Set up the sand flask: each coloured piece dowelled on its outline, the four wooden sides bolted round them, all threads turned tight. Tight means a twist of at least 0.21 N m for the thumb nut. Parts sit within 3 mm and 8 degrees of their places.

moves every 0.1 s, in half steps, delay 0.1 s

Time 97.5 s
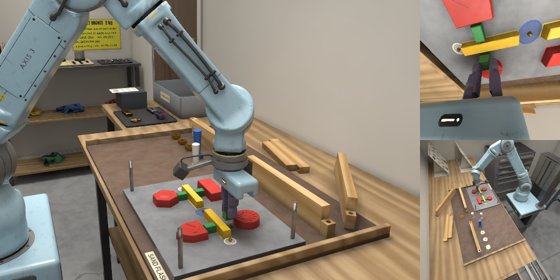C519 R506601427499600500459500591014e447493424

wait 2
R498502500
R498504500500498498500
R500508500
R500510500
R500512500
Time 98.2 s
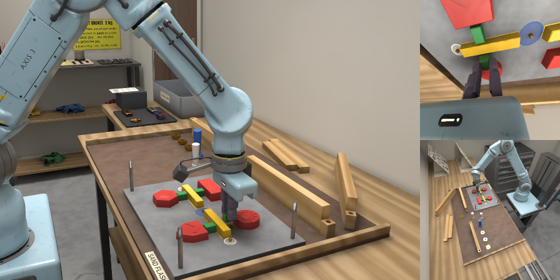C519 R506602427500600500458500591014e447494423

R500512500
R500512500
R500510500
R500510500
R500508500
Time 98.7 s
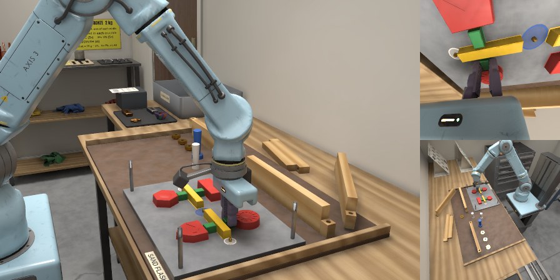C519 R506605427500600500459500591014e449495423

R500504500
hold
hold
R500500500
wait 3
R500500500500500500510
R500500500500500500505
hold
